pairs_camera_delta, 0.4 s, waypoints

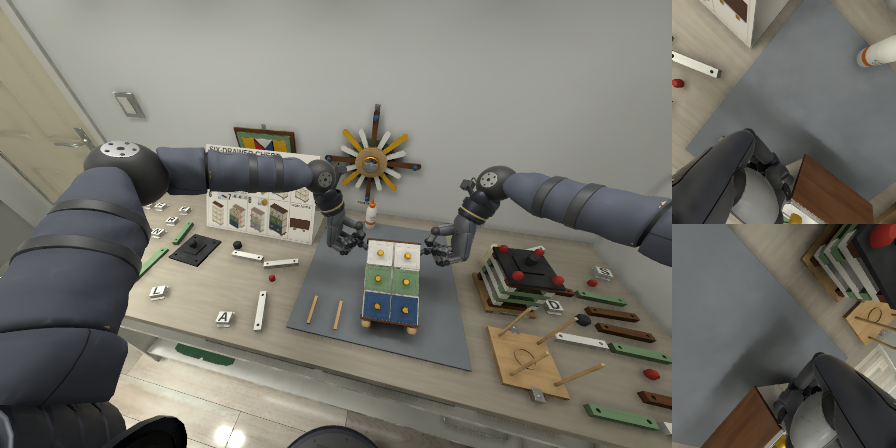R 219 74 571, -86 40 32, 49 82 29, 0, tips 21 44 80, 18 47 124, 6 44 75, -10 40 66, -22 38 60. L 76 58 590, 80 59 10, 47 -52 -71, 0, tips 21 -44 80, 17 -50 125, 6 -44 74, -10 -40 66, -23 -38 59. Base. Head 13 42. Camera 580, 0 -75 -66

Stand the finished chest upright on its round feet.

R: position x=-15 y=+4 z=-60 rotation rx=+0.0 ry=-0.7 rz=+0.2 thumb thumb_x=+1 thumb_y=+0 thumb_z=+1 index index_x=+1 index_y=-3 index_z=-1 middle middle_x=+0 middle_y=+0 middle_z=+0 ring ring_x=+0 ring_y=+0 ring_z=+0 little little_x=+0 little_y=+0 little_z=+0 | L: position x=-3 y=+6 z=-63 rotation rx=-0.2 ry=+0.7 rz=-0.2 thumb thumb_x=+0 thumb_y=+0 thumb_z=+0 index index_x=+1 index_y=+8 index_z=-3 middle middle_x=+0 middle_y=+0 middle_z=+0 ring ring_x=+0 ring_y=+0 ring_z=+0 little little_x=+0 little_y=+0 little_z=+0 | base forward=+0 left=+0 turn_left=+0.0
